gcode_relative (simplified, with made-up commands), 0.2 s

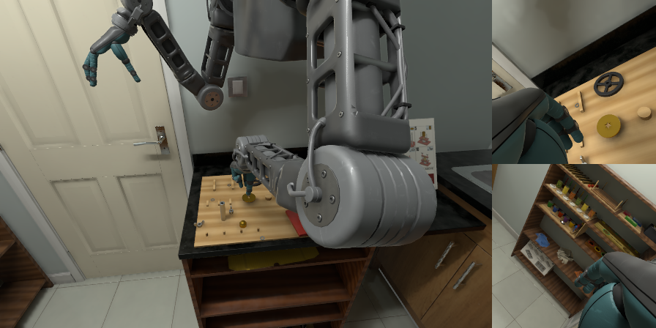R 412 -206 1342, 0 0 -100, 100 0 0, 96, tips 15 -12 123, 21 106 124, 4 106 125, -13 107 122. L 91 8 1009, 0 0 -100, 2 100 0, 31, tips 15 -24 125, 24 -70 126, 6 -70 126, -10 -40 66. Base. Camera 294 580 1465, -29 -81 -51, -94 35 -2

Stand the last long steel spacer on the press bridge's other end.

T2 G91 G1 X40.5 Y-14.2 Z-15.7 A0.2 B-0.2 C0.8 S31.6
